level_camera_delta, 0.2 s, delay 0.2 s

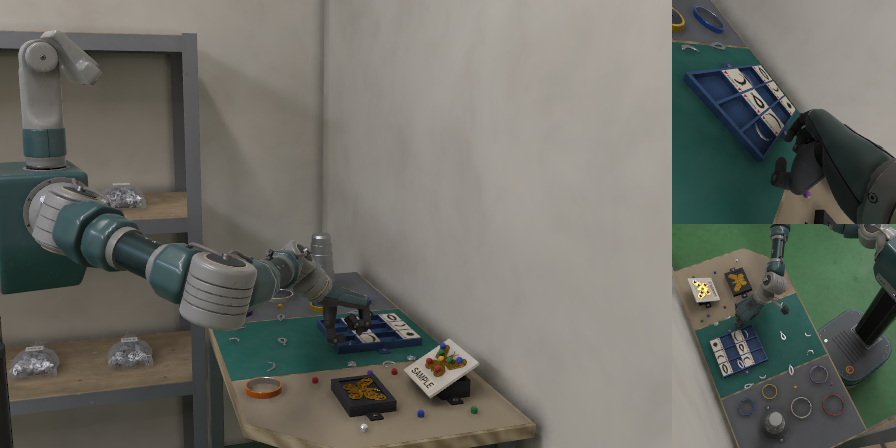R 40 539 1359, 21 98 -2, 83 -17 53, 15, tips 17 26 107, 17 68 108, 7 44 71, -10 40 64, -22 39 58. Base. Camera 573, 0 22 98, 100 -1 0

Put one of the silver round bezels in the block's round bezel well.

R497509456505521520501t500499499i500501500m500500502r500500502l500500500 B500500500
